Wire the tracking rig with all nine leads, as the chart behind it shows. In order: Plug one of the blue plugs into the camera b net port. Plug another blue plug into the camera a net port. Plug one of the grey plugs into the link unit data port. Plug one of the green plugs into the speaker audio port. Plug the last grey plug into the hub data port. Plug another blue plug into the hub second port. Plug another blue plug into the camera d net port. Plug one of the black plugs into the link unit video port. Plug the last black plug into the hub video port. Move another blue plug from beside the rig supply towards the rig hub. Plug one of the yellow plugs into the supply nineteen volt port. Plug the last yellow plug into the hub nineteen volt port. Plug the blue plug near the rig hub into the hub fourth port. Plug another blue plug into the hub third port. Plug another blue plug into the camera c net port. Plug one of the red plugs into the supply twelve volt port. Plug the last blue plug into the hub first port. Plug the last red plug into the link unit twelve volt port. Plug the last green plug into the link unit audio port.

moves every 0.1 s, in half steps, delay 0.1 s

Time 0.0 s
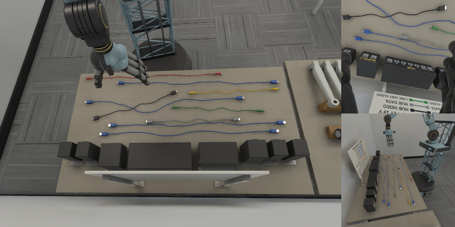C567 R441653349500600500598500518152t500408676i530590678m500590678r470590678e429522446

hold
B501500505
B504500516
B509500531
R504500498 B513500545
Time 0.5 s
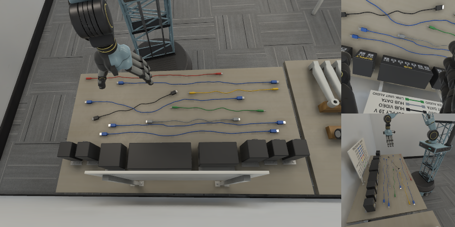C567 R449653347500600499597500523152t500408676i530590678m500590678r470590678e433522443

R506500500 B516501556
B517501563
B517501564
R500500500 B517501561
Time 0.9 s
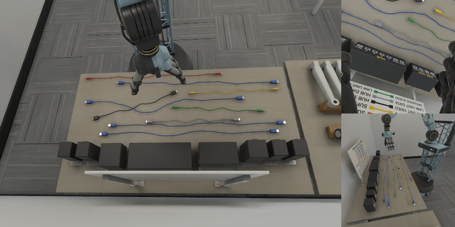C567 R480653344500600500592500538152t500408676i530590678m500590678r470590678e445522437

B515501554
B512501544
B508500530
R496498499 B504500514
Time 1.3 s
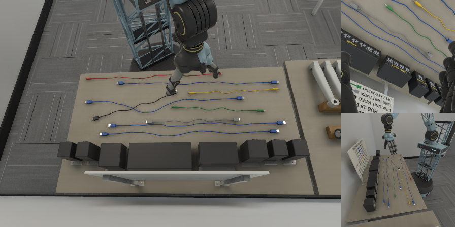C567 R508653346500600500586500552152t500408676i530590678m500590678r470590678e461522433

R493500499
hold
hold
hold
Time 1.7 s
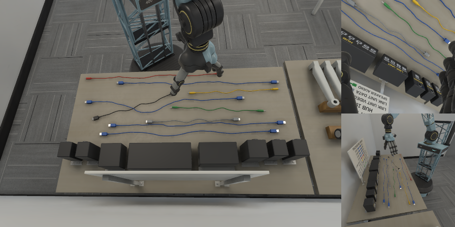C567 R510653346500600500585500553152t500408676i530590678m500590678r470590678e464522432

hold
hold
Ri500504498r500504498
Ri500515493r500515493
Ri500524487r500524487
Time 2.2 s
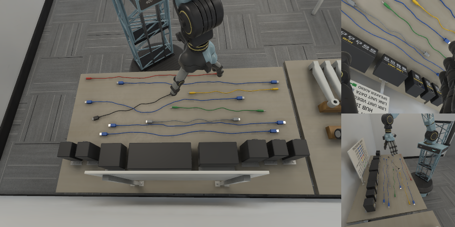C567 R510653346500600500585500553152t500408676i530591678m500590678r470591678e464522432

Ri500528483r500528483
Ri500521485r500521485
hold
hold
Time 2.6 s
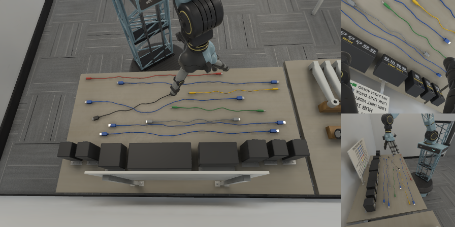C567 R510653346500600500585500553152t500407676i530620661m500590678r470620661e464522432

hold
R513508501501508501500t500501500m500499500
R530520500501518501500t500504500m500496500
R549534499504530501500t500508500m500492500
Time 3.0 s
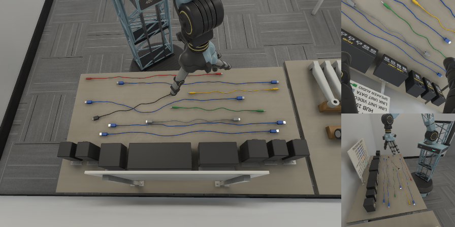C567 R512654346500600500587500549152t500408676i530624657m500589678r470624657e466523430

R561542498507542501500t500510500m500490500
R566544498509550502500t500511500m500490500
R566544498508552500500t500509499m500490499
R564542498508552500500t500507499m500490499
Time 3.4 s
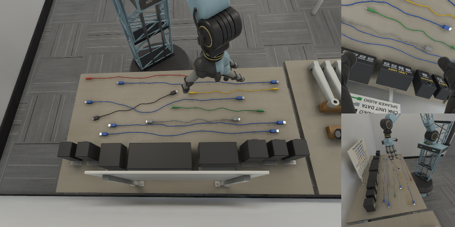C567 R523662346499600505597499523137t500418676i530624657m500579679r470624657e474528424

R558538498508552500500t500506500m500490500
R558538498508554497500t500506500m500490500
R555536498507554495500t500507500m500489500
R552536498505552494500t500508500m500488500
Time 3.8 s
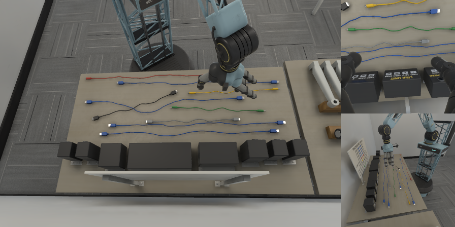C567 R537671346504599512598499481117t500426676i530624657m500566678r470624657e483536417

R551536500507552493500t500508500m500488500
R549534499507554493500t500508500m500488500
R548532497507554493500t500509499m500489496
R551532500505554491500t500509500m500489491
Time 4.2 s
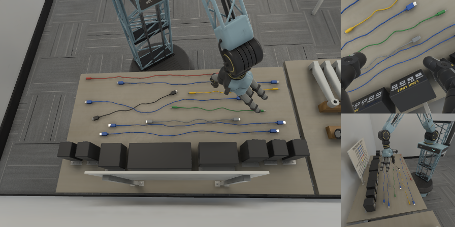C567 R548679345513598514582497443094t500435676i530624657m500552678r470624657e489541413

R548532500502554491500t500510500m500489487
R547534499502554491500t500510500m500490486
R547532499501554490500t500510499m500490490
R547532499501554490500t500509495m500490495
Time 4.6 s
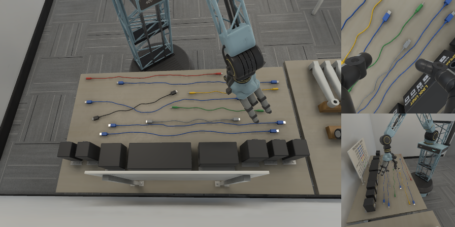C567 R560686345524597510551496414068t500445676i530624657m500536665r470624657e495545412

R547532502501554490500t500510490m500490499
R547532502498554490500t500511486m500490500
R548532500497554489500t500511486m500495500
R548532500495554490500t500510491m500496500
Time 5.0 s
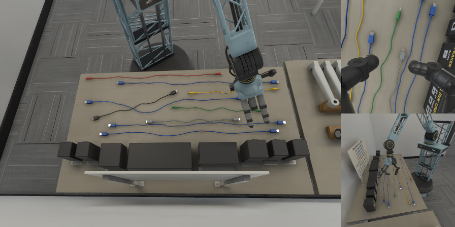C567 R570693344532595499512495401043t500458667i530624657m500525660r470624657e501547413

R547532499495554490500t500508496
R550532501494554492500t500507499
R550534501494554492500t500506500
R552534501493552493500t500506500
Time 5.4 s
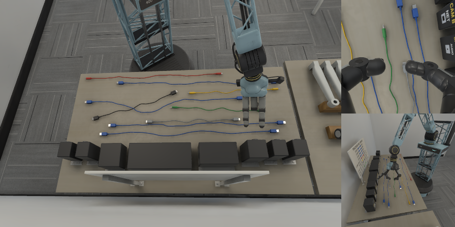C567 R581700344535592483470494405029t500469657i530624657m500521660r470624657e512550417

R549532499491550495500t500505500
R545530500491546495500t500504500e587530550
R541526502493540496500t500501500i500499500m500497499e582532552
R535526499491536498500i500500499m500499500e590538561
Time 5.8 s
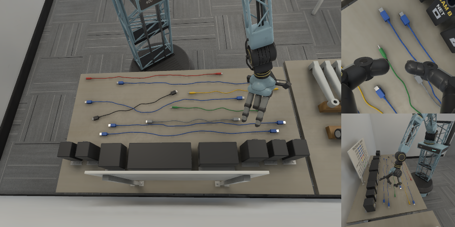C567 R592708344530589467436493423023t500475658i530624657m500521660r470624657e530556426

R538524499491534498500i500501499e596546572
R540524503493534499500t500502500m500501500e598556582
R538524502493532499500
R538524499492532500500m500501500
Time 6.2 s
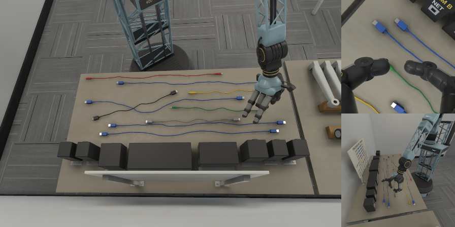C567 R600713343522587457418493444021t500475658i530625656m500520660r470624657e549565440

R542526498492534500500e598592598
R545528500492534500500e586602593
R545530497492534500500e576614586
R551532500492534500500e564622576
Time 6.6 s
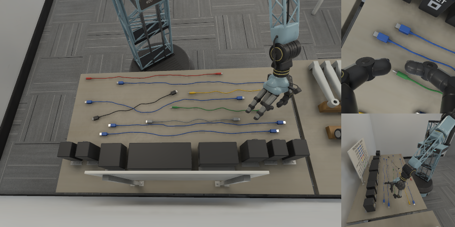C567 R609719343511585449406492467020t500477658i530625657m500520660r470624657e567583458

R548530503492530500500e546608557
R534522501493522502500e529584537
R520512499496512502500
R507506498
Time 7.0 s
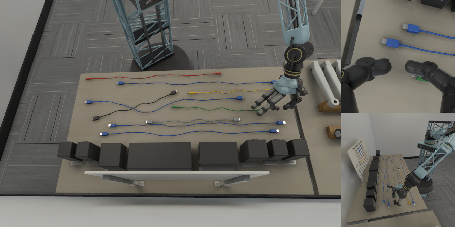C567 R618725343499583444401491489020t500477658i530625657m500520660r470624657e577605470

R499502499
hold
hold
hold
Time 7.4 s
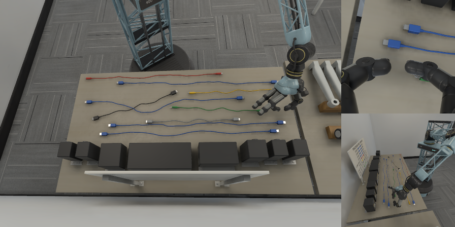C567 R619726343497583444401490490020t500477658i530625657m500520660r470624657e578608471

R497506489
R493512475503500500500
R487522454509498502500
R482530439510496504500
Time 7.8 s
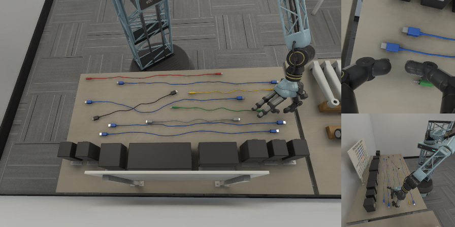C567 R618729338497584446401490490020t500477658i530625657m500520660r470624657e576610464

R479538430513496503500
R483542434513496503500
R486542453509496502500
R492540479
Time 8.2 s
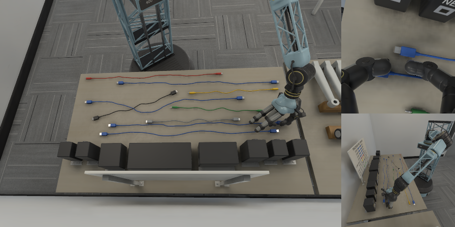C567 R614736325495588452402487487020t500477658i530625657m500520660r470624657e572616449

R498522506
R497514524
R499504540
R499504552
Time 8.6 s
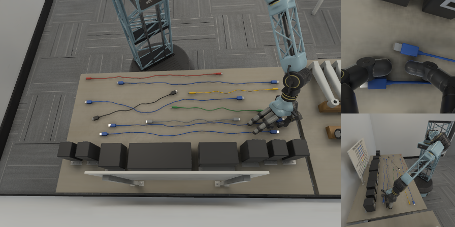C567 R614740327496588453402488486019t500478657i530625657m500520660r470624657e571619446

R500504557
R499504555
R501502547t500498502
R501500535
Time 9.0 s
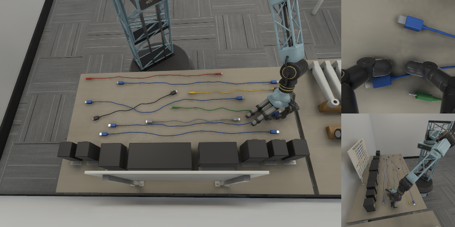C567 R614740338496588453402488486019t500479657i530625657m500520660r470624657e574614455

R498482511t500497502
R492462491
R483452468490504496500t500499500
R475460456481506494500t500501499
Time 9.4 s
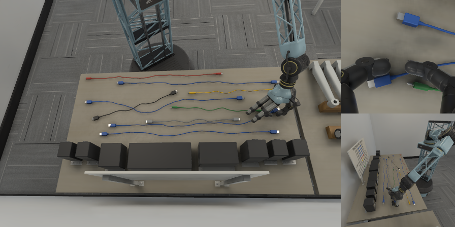C567 R613735339496588452402488486021t500476659i530625657m500520660r470624657e575609458

R479472463483506495500
R483482474490504496500
R489492485
hold
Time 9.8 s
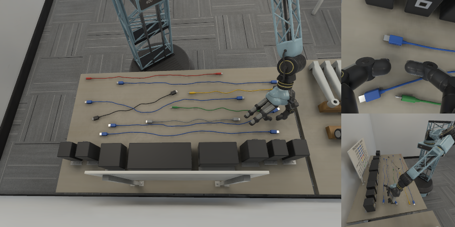C567 R608730332498583444401491491020t500477658i530625657m500520660r470624657e575608460

hold
hold
R497502489501502501500
R493508475
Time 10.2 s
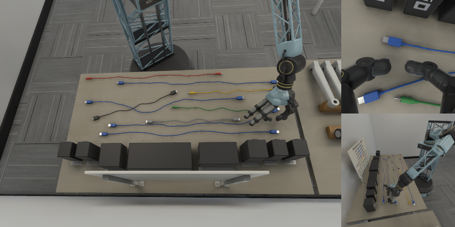C567 R608729331497583444401491491020t500477658i530625657m500520660r470624657e575608460

R486516455506506502500
R482520442511510502500
R480526432513510503500
R484530437513510503500
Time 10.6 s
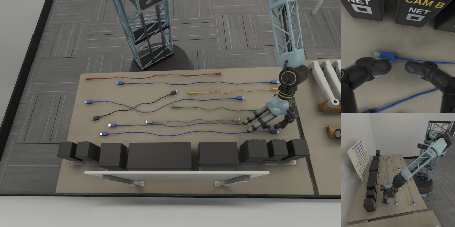C567 R605734319491586450401488497020t500477658i530625657m500520660r470624657e571617446

R489534458510506501500
R493534481
R495522506500500500500
R499506526
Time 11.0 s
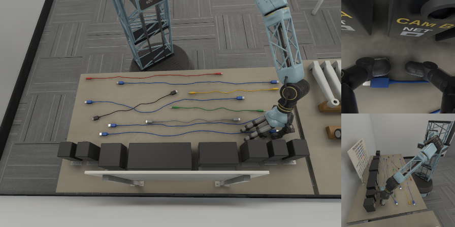C567 R603740313489588454401488499020t500478657i530625657m500520660r470624657e567624437

R498504547
R501504559t500499501
R501504565t500499502
R501502562
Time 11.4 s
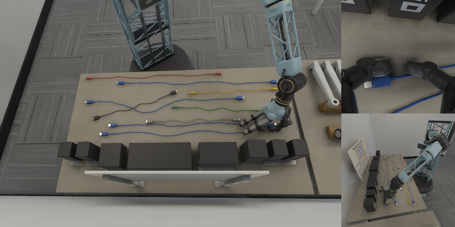C567 R603740323490588454401488499019t500478657i530625657m500520660r470624657e570620444

R499502552t500498502
R500500543t500498502
R499482526501498501500
R495464512500490500500t500498502
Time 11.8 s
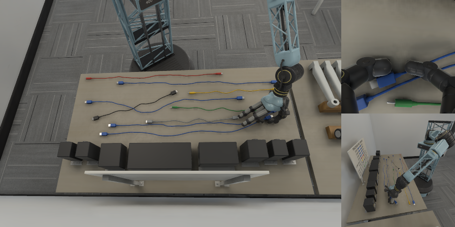C567 R603739333490588454401488499020t500477658i530625657m500520660r470624657e574613454

R493466507496472499500t500499500
R493482507493456499500t500500499
R495492509491448498500
R493492507493448496500
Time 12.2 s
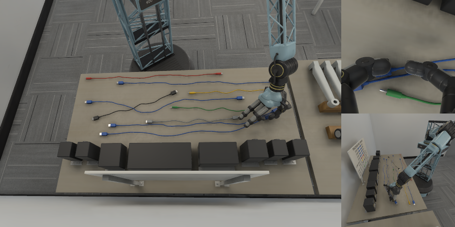C567 R602734335502586449404488475020t500477658i530625657m500520660r470624657e571601453

R495492509494454495500
R498494509494460495500
R499496510497462495500
R499494510498462493500
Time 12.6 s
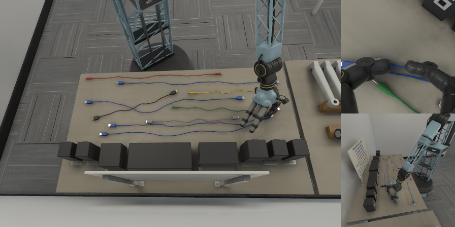C567 R602733336521583448417487445020t500477658i530625657m500520660r470624657e558585437

R496494507497462492500e404466404
R496494507497460492500e406478411
R498496509500458492500e401488409
R498496506500458492500e396496410
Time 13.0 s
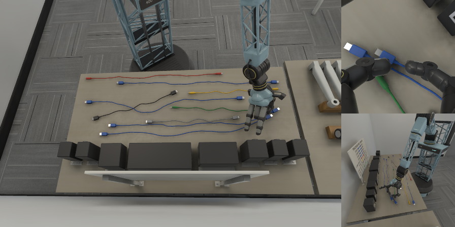C567 R602732339539580454436488424020t500477658i530625657m500520660r470624657e540578419

R495496506500460492500e391504411
R496496507501462490500e389514414
R496496504502462491500e385524416
R494496500501468493500
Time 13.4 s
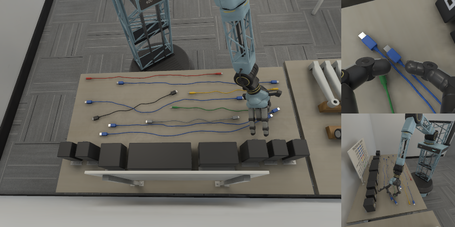C567 R602731341556577469464489408020t500477658i530625657m500520660r470624657e516579399

R496496499501474493500
R496500502502476494500
R496500499502478494500
R494500500502480494500
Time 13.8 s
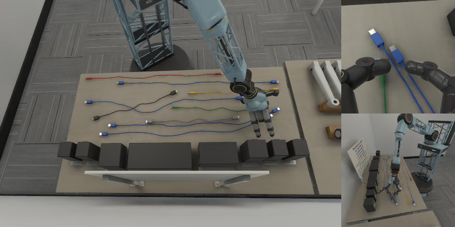C567 R601730341563575480481490402020t500477658i530625657m500520660r470624657e495586386

R496496499501486496500
R496496496
R499500499501498499500
hold
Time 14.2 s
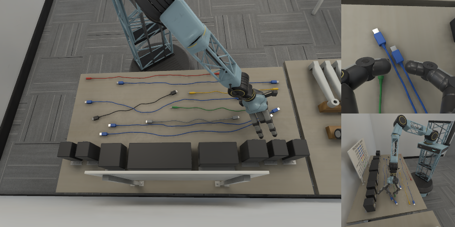C567 R601729341565574484487490401020t500477658i530625657m500520660r470624657e483593380

hold
R498506509501498499500
R495516517501494499500
R490530526501490501500
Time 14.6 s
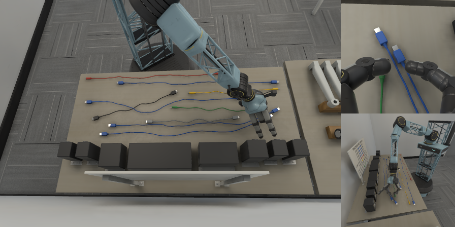C567 R600730342566574485488491401020t500477658i530625657m500520660r470624657e480595379

R491538535501486499500
R495540527501490499500
R497536513
R502520515
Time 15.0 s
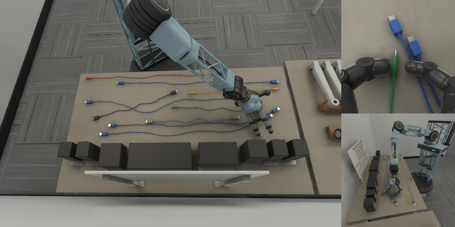C567 R599738347567574491496491400020t500477658i530625657m500520660r470624657e473605376

R499508523
R498502533r500499501
R500502543e555452522
R500500545e558454525
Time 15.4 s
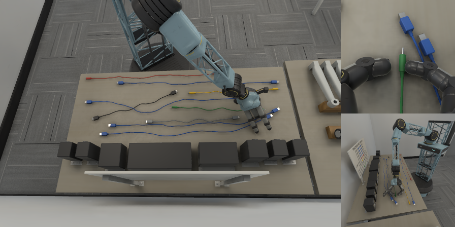C567 R599740353567573490496491401020t500477658i530625657m500520660r470627655e481600378

R500500543r500496503e551462524
R501500535e539474519
R500498524e518484510
R500478506503494500500r500497503e465498491
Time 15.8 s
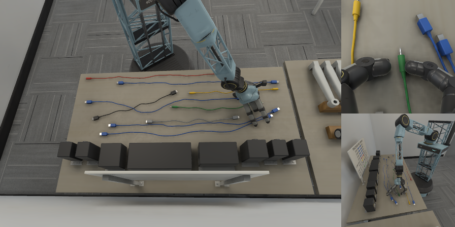C567 R599740361567574490496491401020t500477658i530625657m500521660r470625656e493591384

R499460489503490500500r500496503e419514474
R502472489501488501500r500500501e387554458
R505492494501488501500r500501499e372600451
R502492480501490499500r500502498e364622457
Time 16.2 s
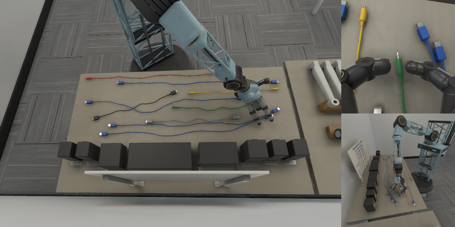C567 R599735361567575496503492400020t500477658i530625657m500521660r470623658e481594380

R497484468498492496500r500501499e379616470
R497490476500492497500e410602484
R502496483500492497500e437590492
R501496484500492500500e454574497
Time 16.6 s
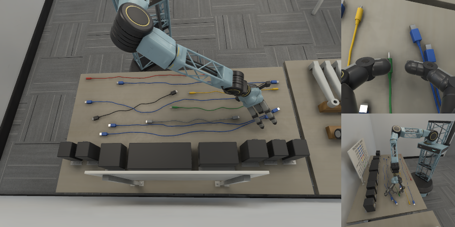C567 R599733356567574500509491401020t500477658i530625657m500521660r470625657e459617373

R499494483500492500500e469554499
R501496484501490499500e480542501
R502498486501490499500e485538502
R501498484499492499500e487536502
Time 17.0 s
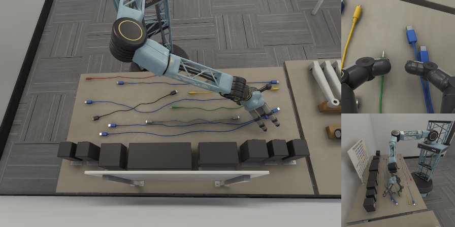C567 R599732352567574505516492402020t500477658i530625657m500521660r470625657e451630373

R501498484499492499500
R501496472500484500500
R502492453500474500500
R501492445500470500500
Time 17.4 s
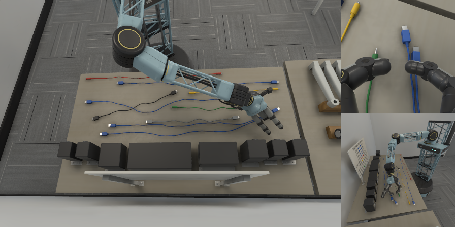C567 R599731345566574514529491405020t500477658i530625657m500521660r470625657e450643374

R502494453501476499500
R502494467501486499500
R500498482500494500500
hold
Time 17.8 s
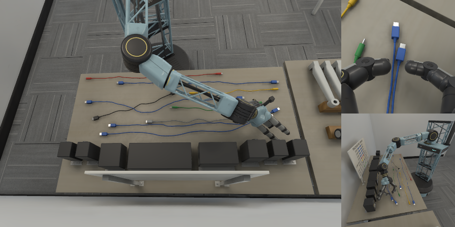C567 R599730338564573523541492409020t500477658i530625657m500521660r470625657e455650375

hold
R500498500
Re496508502
hold
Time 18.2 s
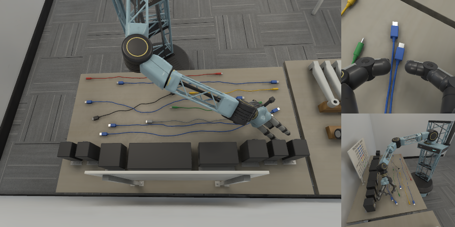C567 R599729338564573522541491409020t500477658i530625657m500521660r470625657e456650375

hold
R501500501
R510504506
R520510510500502500500
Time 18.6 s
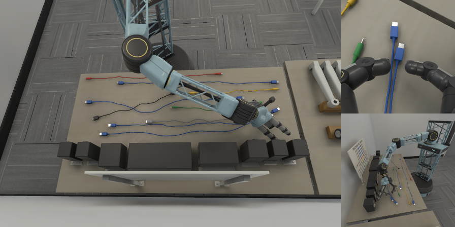C567 R599729338564573522541491409020t500477658i530625657m500521660r470625657e456651375

R537516519499506501500
R548522527499508501500
R557524532497508500500
R554524529499510499500e540502501
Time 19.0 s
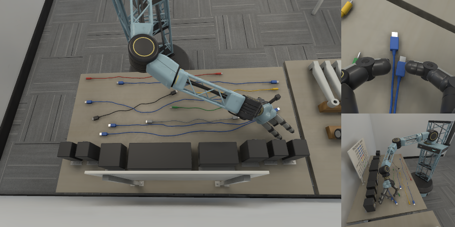C567 R608734343564574519538491408020t500477658i530625657m500521660r470625657e461650375

R544526523500508500500e534508504
R529530515e524512506
R516526509499502499500e513512503
R504518504e503510503
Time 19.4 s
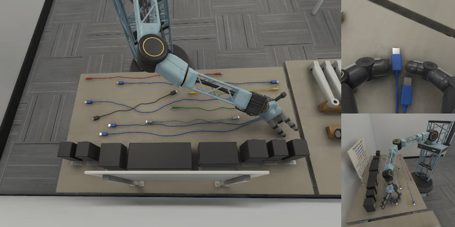C567 R617740347565574517534491406020t500477658i530625657m500521660r470625656e469652375

R499510501e501508501
R501508501501500501500e504504501
R500508500t500500501r500498502e501506501
Re501508501
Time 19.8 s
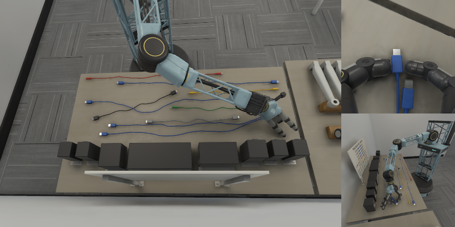C567 R617740347566574515533490406020t500477657i530625657m500521660r470626655e470652376

Rr500497503
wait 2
Rr500497503
Rt500501501m500499500r500498502
R500506500t500504501m500495500r500499501
hold
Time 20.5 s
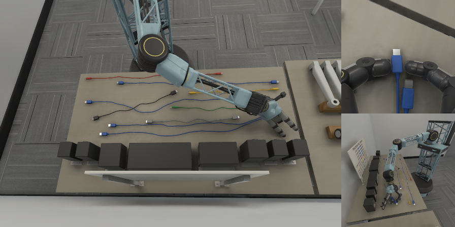C567 R617740347566574515533490406020t500478657i530625657m500520660r470626656e470652376

Rt500504500m500495500
Rt500501499i500499501m500497498
Rt500506496i500494505m500488493r500496504
Rt500511493i500493506m500480487r500492507
